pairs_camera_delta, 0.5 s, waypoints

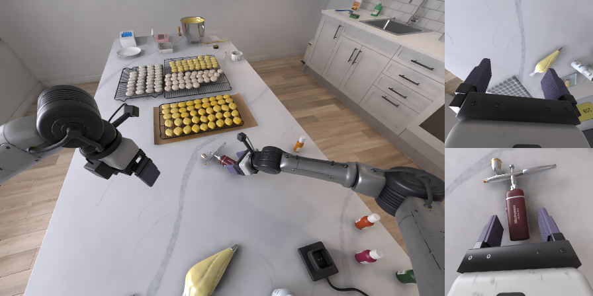R 54 58 695, -60 10 79, 58 -62 52, 67. L -204 54 399, 14 59 80, 93 20 -31, 94. Camera 618, 0 -64 -77

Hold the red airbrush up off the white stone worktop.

R: position x=-8 y=+12 z=+18 rotation rx=+0.0 ry=+0.1 rz=+0.0 grip=-3 | L: position x=+0 y=+0 z=+0
